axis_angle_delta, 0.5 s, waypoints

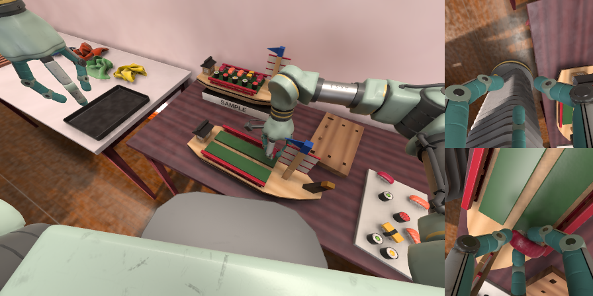R 433 -117 119, -20 -7 -98, 89 -42 -15, 23, tips 0 -18 147, 19 11 146, -17 9 147. L 368 393 358, 0 0 -100, 100 -6 0, 46, tips 0 31 146, 27 -16 147, -26 -16 147. Base. Camera 98 12 586, 58 8 -81, 14 -99 0

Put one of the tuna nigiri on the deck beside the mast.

right position: 0.1 -0.2 -1.7; rotation: -0.74 -0.01 0.67 0.7; gripper: 0.8; thumb: 0.0 0.3 -0.1; index: -0.4 -0.1 -0.1; middle: 0.4 -0.2 -0.1
left position: 0.0 0.0 0.0; gripper: 4.6; thumb: 0.0 0.0 0.0; index: 0.0 0.0 0.0; middle: 0.0 0.0 0.0
base: 0.0 0.0 0.0
